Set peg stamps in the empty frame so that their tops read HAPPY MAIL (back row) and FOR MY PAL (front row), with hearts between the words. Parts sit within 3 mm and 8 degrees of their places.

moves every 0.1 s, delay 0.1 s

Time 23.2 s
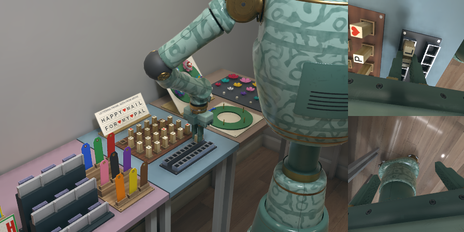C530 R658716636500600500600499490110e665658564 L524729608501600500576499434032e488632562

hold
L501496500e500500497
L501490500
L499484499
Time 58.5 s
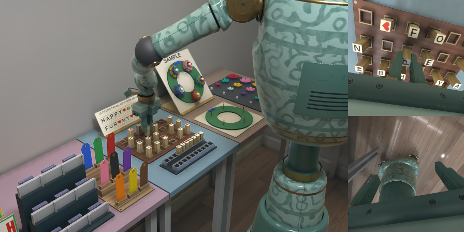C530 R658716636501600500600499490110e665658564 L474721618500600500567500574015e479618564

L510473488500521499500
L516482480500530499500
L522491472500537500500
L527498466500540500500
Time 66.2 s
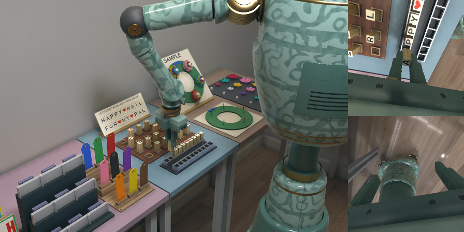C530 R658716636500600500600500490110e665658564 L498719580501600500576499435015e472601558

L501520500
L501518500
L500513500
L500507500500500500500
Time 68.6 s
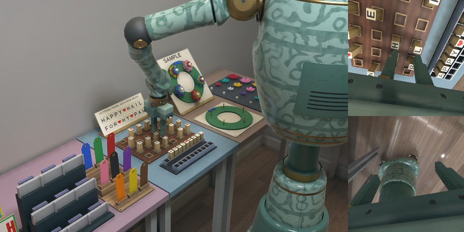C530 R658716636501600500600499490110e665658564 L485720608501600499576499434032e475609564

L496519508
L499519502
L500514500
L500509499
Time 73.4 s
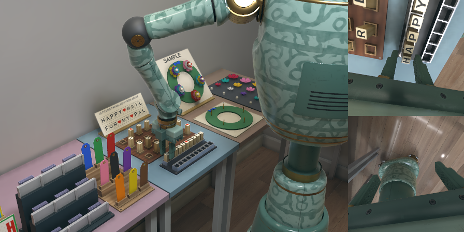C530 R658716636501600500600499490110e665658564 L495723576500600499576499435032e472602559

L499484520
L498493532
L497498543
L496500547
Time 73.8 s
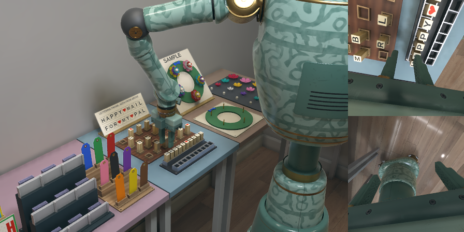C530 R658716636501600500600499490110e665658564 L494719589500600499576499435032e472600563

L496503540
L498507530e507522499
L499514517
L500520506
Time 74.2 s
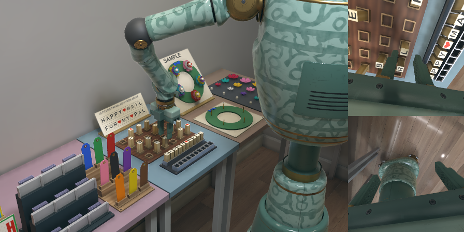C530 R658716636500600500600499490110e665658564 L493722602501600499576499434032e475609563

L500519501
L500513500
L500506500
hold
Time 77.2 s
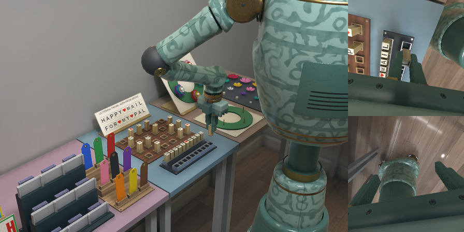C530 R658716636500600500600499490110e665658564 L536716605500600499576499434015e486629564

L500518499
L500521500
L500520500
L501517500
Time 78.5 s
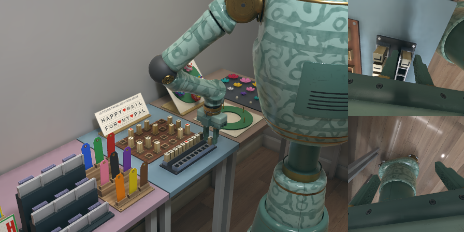C530 R658716636501600500600499490110e665658564 L536729605500600499576499435032e492635563

L500497500
L500491500
L499484500
L498478502
L493480507
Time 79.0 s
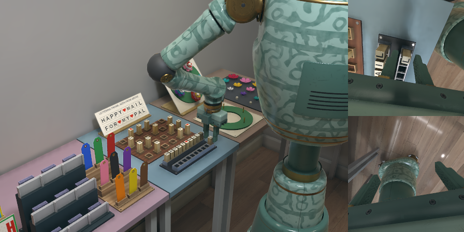C530 R658716636500600500600499490110e665658564 L536724605500600500576499435032e489632564

L485488515
L477495523
L470498531e496494509
L466499535
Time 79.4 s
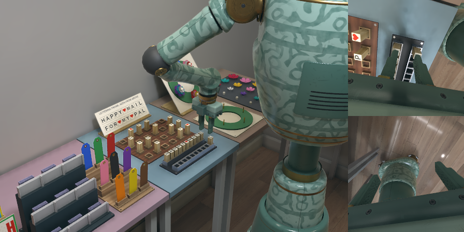C530 R658716636501600500600499490110e665658564 L529719613500600499576499434032e486628567

L464499537
L464499536
L467499534
L473502528
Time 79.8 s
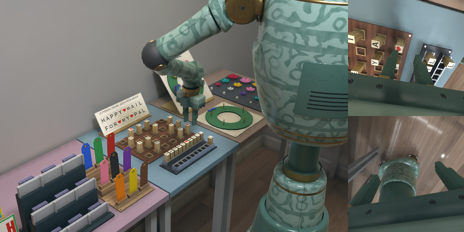C530 R658716636500600500600499490110e665658564 L513719628501600499576499434032e486627574

L480506520
L488512512
L495518505
L499519501
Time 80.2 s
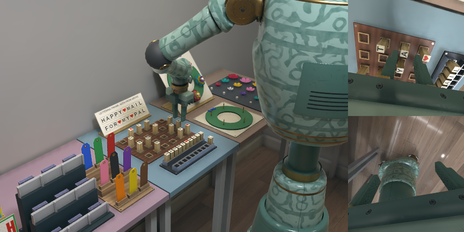C530 R658716636501600500600499490110e665658564 L506723636501600499576499435032e490631577

L500515500
L500508500
hold
hold
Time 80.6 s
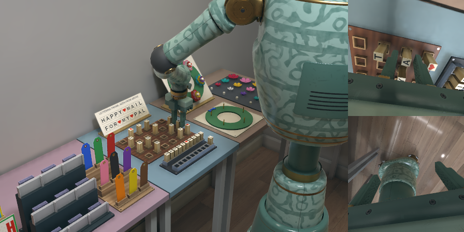C530 R658716636501600500600499490110e665658564 L505729636500600499576499434032e492633578

hold
L500500499500500500468
hold
hold
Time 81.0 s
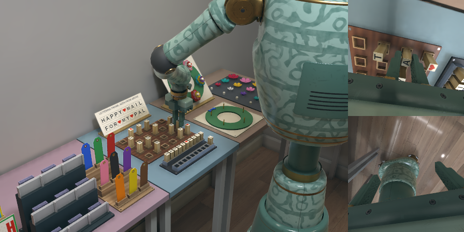C530 R658716636501600500600499490110e665658564 L505729636500600500576499434015e492633578

hold
L500496500
L500490500
L501480499
L502469497
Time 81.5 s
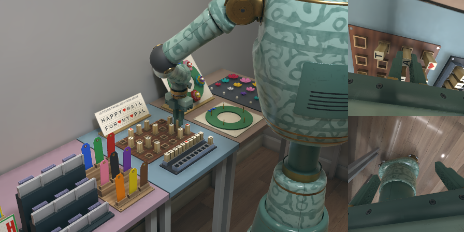C530 R658716636501600500600499490110e665658564 L506726636500600500576500434015e490630577

L507467490500500500500
L514474481
L522485471
L529494462
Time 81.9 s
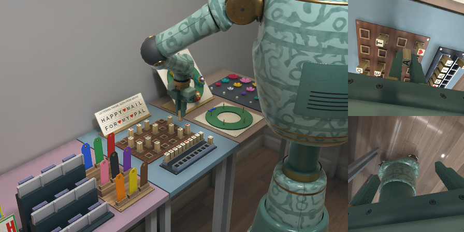C530 R658716636500600500600499490110e665658564 L510714630500600500576500435015e483622573

L533499456
L534500454
L532501457
L529502462
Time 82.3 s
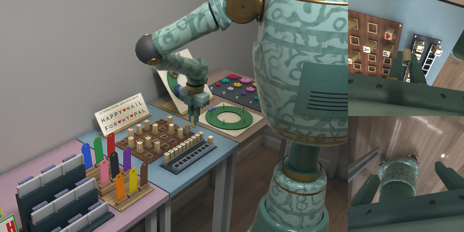C530 R658716636500600500600499490110e665658564 L524713612500600500576500434015e481621566

L523503470
L515506480
L508506489
L504504495
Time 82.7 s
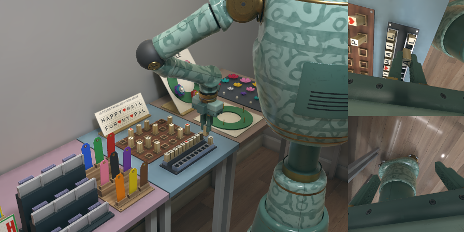C530 R658716636500600500600500490110e665658564 L532715601500600500576500435015e483624562

hold
hold
hold
L500505500
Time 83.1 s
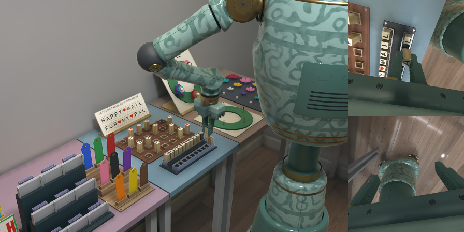C530 R658716636500600500600499490110e665658564 L533715600500600500576500435015e483625562

L500511500
L500518500
L500521500
L500520500
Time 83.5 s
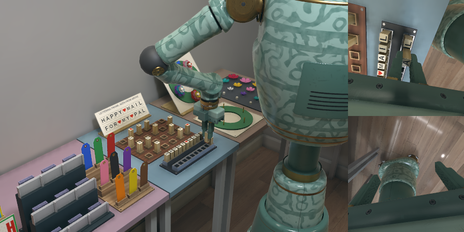C530 R658716636501600500600499490110e665658564 L533723600500600499576499435015e486629562

L500517500
L500512500
L500508500
hold
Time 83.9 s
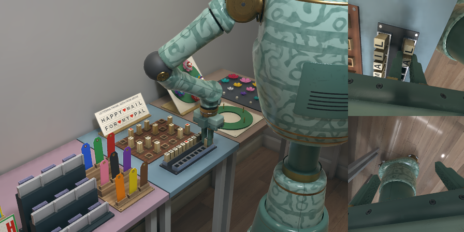C530 R658716636501600500600499490110e665658564 L533728600500600500576500435015e488632561

hold
hold
L500500500500500500517
hold
hold
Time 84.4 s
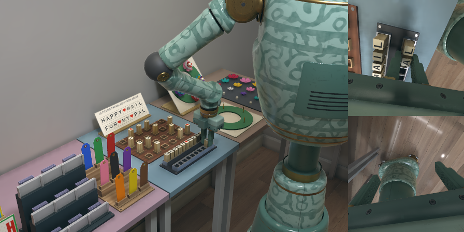C530 R658716636501600500600499490110e665658564 L533729600500600500576500435032e489632561

hold
L500497500
L500491500
L499484500
L497478501
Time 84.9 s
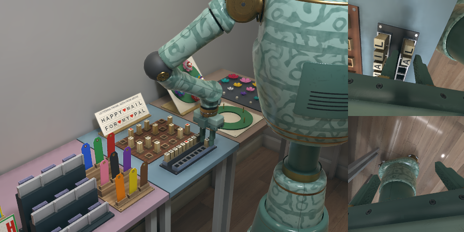C530 R658716636501600500600499490110e665658564 L533726601500600500576500435032e487630561

L491480506
L484488513
L476495520
L467498525
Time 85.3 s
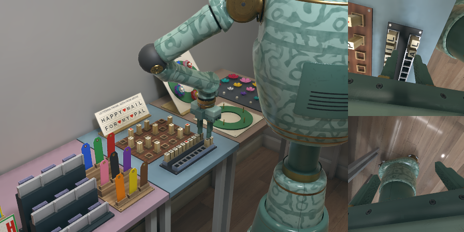C530 R658716636500600500600500490110e665658564 L528719604500600500576500434032e483624564

L463499528
L463499528
L469501524
L478506517
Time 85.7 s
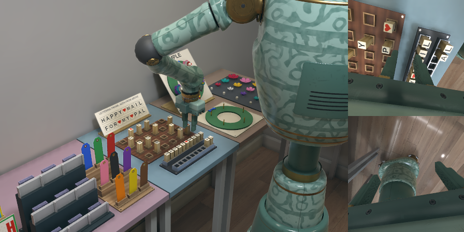C530 R658716636501600500600499490110e665658564 L512719616500600500576499435032e481620568

L487513510
L494519504
L498519501
L500514499
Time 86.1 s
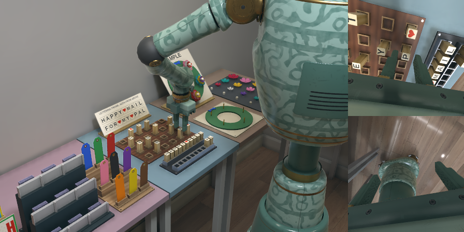C530 R658716636501600500600499490110e665658564 L507726620501600499576499435032e484625569

L501507499
hold
L500500500
hold
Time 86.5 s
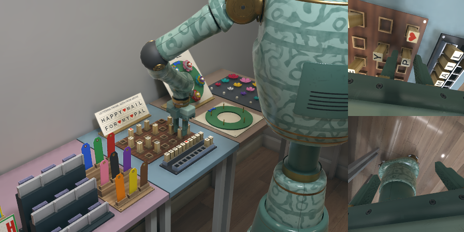C530 R658716636501600500600499490110e665658564 L507728620500600500576500435032e485627569

hold
L500500500500500500468
hold
hold
hold
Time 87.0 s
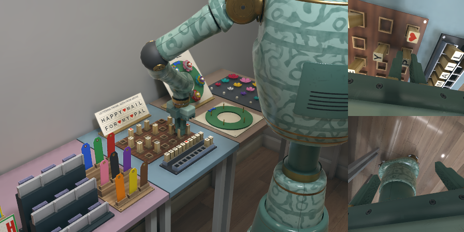C530 R658716636501600500600499490110e665658564 L507729620500600500576500435015e485627569

L500496500
L500490500
L501480499
L503470497
L507467491
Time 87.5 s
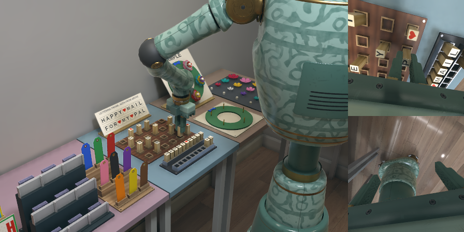C530 R658716636501600500600499490110e665658564 L507722620500600500576500435015e481621569

L515474483
L524484474e494491490
L532493466e498500487
L534499463
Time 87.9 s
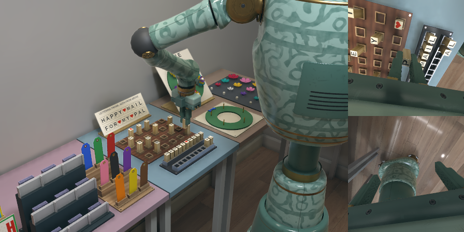C530 R658716636501600500600499490110e665658564 L515713611500600500576500434015e478616565

L532502466
L526504473
L518506482
L509506489
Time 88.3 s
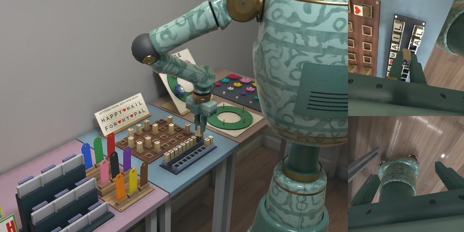C530 R658716636500600500600500490110e665658564 L528714598500600500576500435015e480620561

hold
hold
L500500500
hold
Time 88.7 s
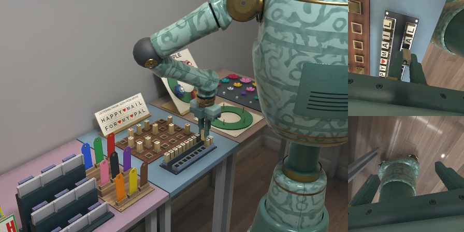C530 R658716636500600500600499490110e665658564 L529715596500600499576499434015e480621561

L500503500
L500508500
L500514500
L501520500
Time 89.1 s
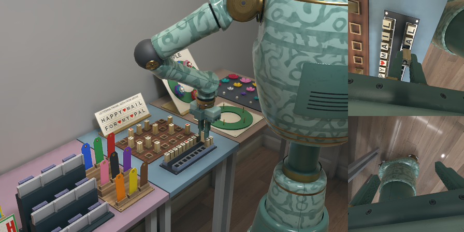C530 R658716636500600500600499490110e665658564 L529719596500600499576499435015e482623560

L500521500
L500519500
L500515500
L500510500
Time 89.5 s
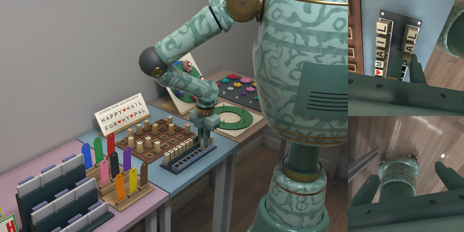C530 R658716636501600500600499490110e665658564 L529727596500600499576499434015e485628559

L500505500
hold
hold
hold
L500499500500500500517
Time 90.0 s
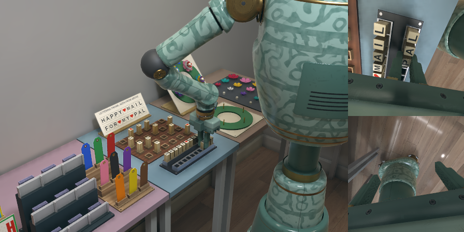C530 R658716636501600500600499490110e665658564 L529728596500600499576499435015e486629559

hold
hold
hold
L500497500
L500491499
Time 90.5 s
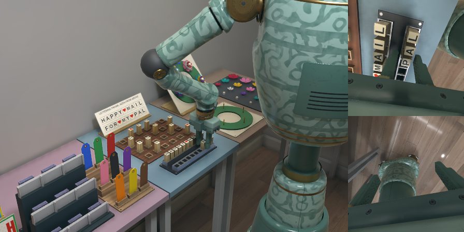C530 R658716636501600500600499490110e665658564 L529728596500600499576499435032e486629559

L500484501
L498478504
L495481511
L491489520
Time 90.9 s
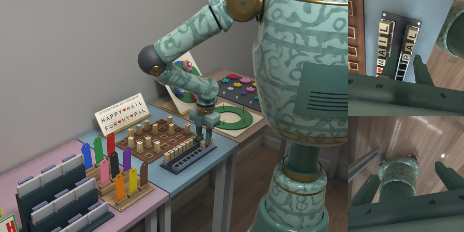C530 R658716636500600500600499490110e665658564 L528721598500600500576500434032e482624561

L486495531
L482498541
L480499545
L480499545
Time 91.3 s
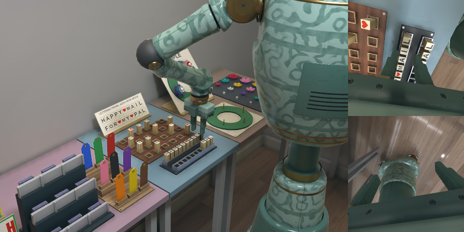C530 R658716636501600500600499490110e665658564 L522719612500600499576499434032e483624568

L483502538
L488506528
L493511517
L496518508
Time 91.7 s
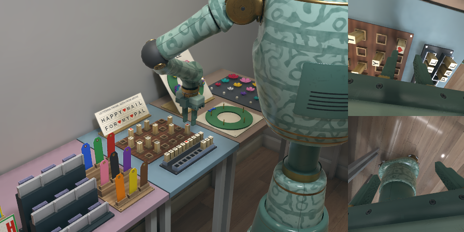C530 R658716636501600500600499490110e665658564 L515721627501600499576499434032e487628574

L499519502
L500515499
L500508499
L500503500
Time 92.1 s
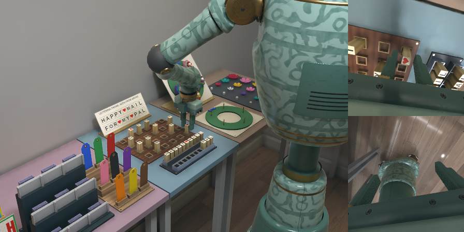C530 R658716636501600500600499490110e665658564 L515728628500600499576499434032e490632574

hold
hold
hold
L500500499501500500468
hold
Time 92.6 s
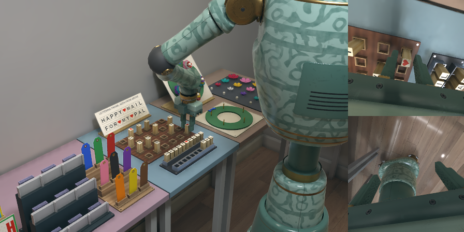C530 R658716636501600500600499490110e665658564 L515729628500600500576500434032e490632574

hold
hold
L500497500
L500491500
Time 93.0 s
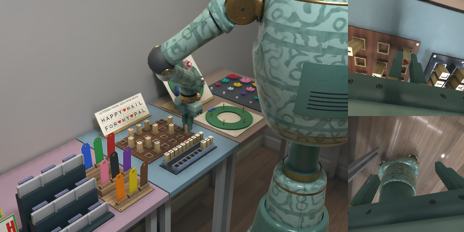C530 R658716636501600500600499490110e665658564 L515728628500600500576500435015e490632574

L500482499
L501472498
L503469492
L505473483
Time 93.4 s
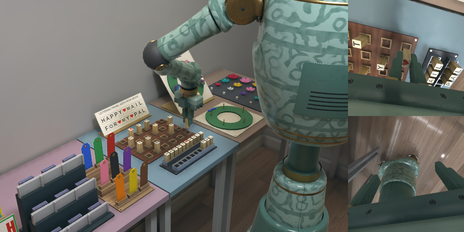C530 R658716636500600500600499490110e665658564 L515718627500600501576500434015e485625573

L508482473499500500500
L511491463
L513497456
L514500452
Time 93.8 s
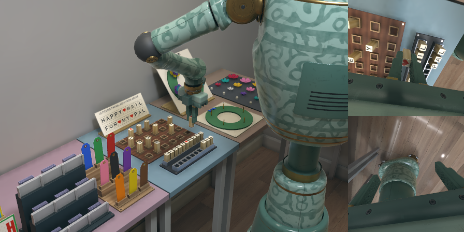C530 R658716636500600500600500490110e665658564 L520713612500600500576500434015e479618567

L514501454
L513502459
L509503469
L506506480
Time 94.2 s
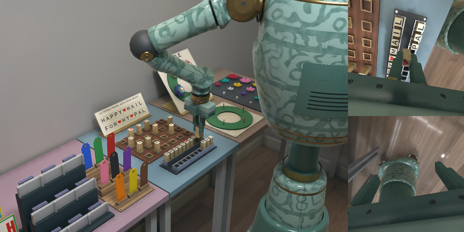C530 R658716636500600500600500490110e665658564 L525714595500600500576500434015e478615562

L504506489
hold
L500500499
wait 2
L500505500
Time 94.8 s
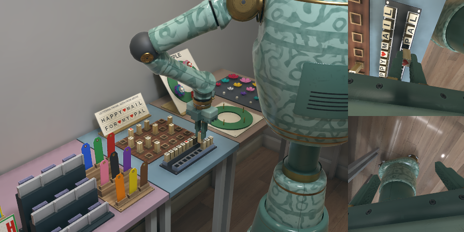C530 R658716636500600500600499490110e665658564 L526715592500600500576500435015e478616560

L499512500
L500518500
L500521500
L500521500
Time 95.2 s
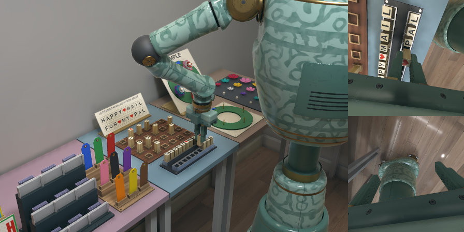C530 R658716636501600500600499490110e665658564 L526721592500600500576499435015e481621559

L500518500
L500512500
L500507500
hold
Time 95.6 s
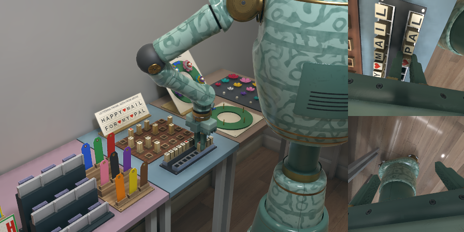C530 R658716636501600500600499490110e665658564 L525728592500600500576500435015e483625559

hold
hold
L500500500500500500517
hold
hold
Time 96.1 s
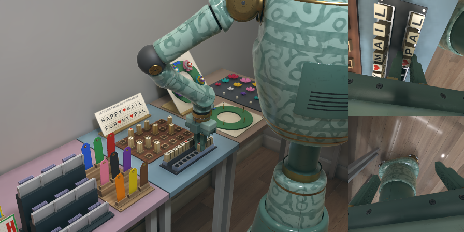C530 R658716636501600500600499490110e665658564 L525728592500600500576500435031e483626559

hold
L500496500
L500491500
L499485500
